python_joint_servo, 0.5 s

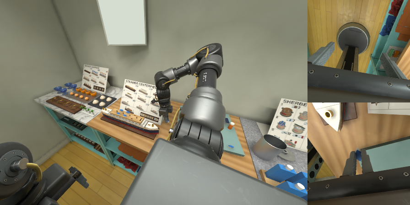R joints 4 110 -27 126 -70 8 115, 239 -562 131, -17 -2 -99, 9 -100 0, 13. L joints 124 -3 -92 123 -67 26 -138, 316 -21 269, 0 0 -100, 0 -100 0, 110. Torso joints 739. Base. Head -63 35. Camera 90 -79 631, 37 -73 -58, -89 -45 0
right.servo_j([0.072, 1.925, -0.464, 2.202, -1.215, 0.144, 2.013])
right.gripper.move(0.013)
left.servo_j([2.170, -0.059, -1.598, 2.152, -1.165, 0.455, -2.415])
left.gripper.move(0.110)
torso.move(0.739)
base.move(0.000, 0.000, 0.000)
head.move(-1.099, 0.619)

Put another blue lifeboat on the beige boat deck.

right.servo_j([-0.572, 2.089, 0.175, 1.944, -1.146, 0.326, 2.095])
right.gripper.move(0.007)
left.servo_j([2.170, -0.058, -1.598, 2.150, -1.165, 0.457, -2.417])
